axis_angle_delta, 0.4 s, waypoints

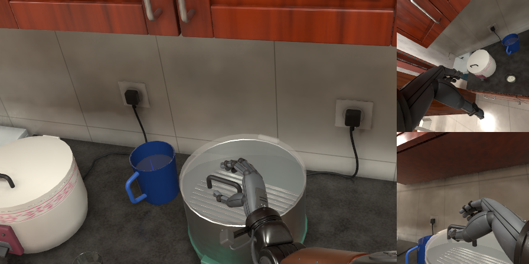R 416 -479 1120, 90 32 -30, 44 -65 62, 42, tips 13 12 104, 18 67 106, 3 67 106, -11 67 102. L 424 -70 1376, 0 0 -100, -100 0 0, 81, tips 13 10 103, 18 -89 104, 3 -89 105, -11 -90 102. Camera -224 -210 1788, 74 -27 -61, -44 -89 -13

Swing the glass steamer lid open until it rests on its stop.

right position: 0.6 -0.9 -1.3; gripper: 2.9; thumb: 0.0 0.5 0.0; index: 0.0 -0.8 0.0; middle: 0.0 -0.7 0.0; ring: 0.0 -0.7 0.0
left position: 0.0 0.0 0.0
